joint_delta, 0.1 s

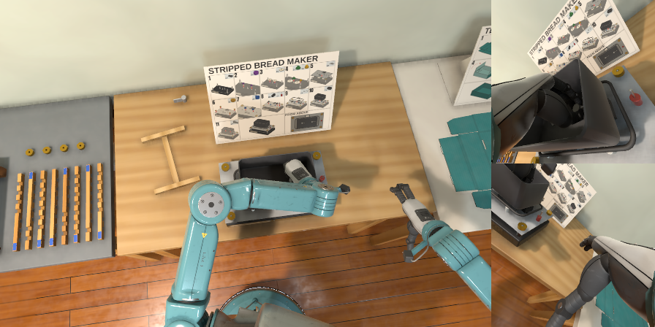R joints 117 66 -86 121 83 -71 36, 505 -240 200, 0 0 -100, 93 37 0, 96, tips 15 -36 106, 21 129 107, 4 130 108. L joints 124 9 -108 92 77 -99 121, 558 74 149, 3 7 -100, -74 -67 -7, 12, tips 14 -32 124, 25 -59 125, 9 -59 126. Torso joints 213. Base. Camera 232 132 1195, 31 8 -95, 26 -97 0

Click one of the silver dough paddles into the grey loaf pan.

Rt500500500i500499500m500500501 L500500500501500500500503t500501500i500498500m501497500 B500500500
